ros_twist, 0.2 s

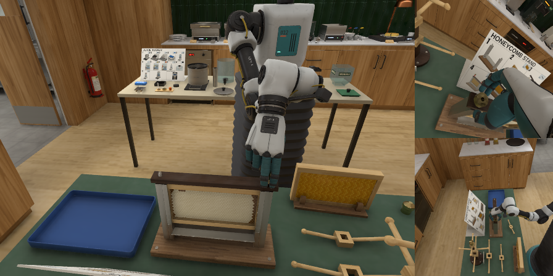R 603 -221 253, 0 2 -100, 92 -40 -1, 37, tips 15 20 124, 23 73 125, 6 73 125, -10 40 64, -22 40 57. Base. Camera 1013 -396 599, -86 7 -50, 9 100 -2

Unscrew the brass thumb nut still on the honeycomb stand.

twist: {linear: {x: -0.001, y: 0.001, z: 0.005}, angular: {x: 0.01, y: 0.00, z: -2.07}}
gripper: {position: 0.030}
thumb: {thumb_x: 0.000, thumb_y: 0.003, thumb_z: 0.000}
index: {index_x: 0.000, index_y: -0.004, index_z: 0.000}
middle: {middle_x: 0.001, middle_y: -0.001, middle_z: 0.000}
ring: {ring_x: 0.000, ring_y: 0.000, ring_z: 0.000}
little: {little_x: 0.000, little_y: 0.000, little_z: 0.000}
cmd_vel: {linear: {x: 0.000, y: 0.000}, angular: {z: 0.00}}
